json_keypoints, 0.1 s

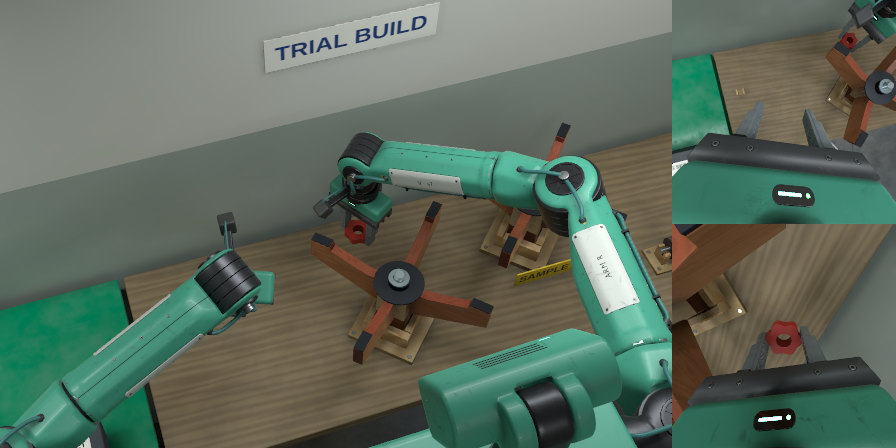R 728 -72 891, -1 1 -100, 84 54 0, 46. L 559 188 1071, 46 -17 -87, -37 -93 -2, 58. Base. Camera -244 327 2368, 55 -20 -81, -32 -95 2
{"right": {"points": [729.3, -73.8, 1010.7, 700.4, -90.3, 890.7, 756.5, -54.7, 890.7]}, "left": {"points": [503.7, 208.7, 1175.4, 544.5, 151.7, 1070.3, 573.8, 224.4, 1071.6]}, "base": [0.0, 0.0, 0.000]}

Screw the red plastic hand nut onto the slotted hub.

{"right": {"points": [713.3, -76.9, 1042.6, 694.0, -96.9, 922.5, 729.6, -53.1, 922.8]}, "left": {"points": [503.7, 208.9, 1175.2, 544.5, 152.0, 1070.1, 573.8, 224.7, 1071.4]}, "base": [0.0, -0.2, 0.000]}
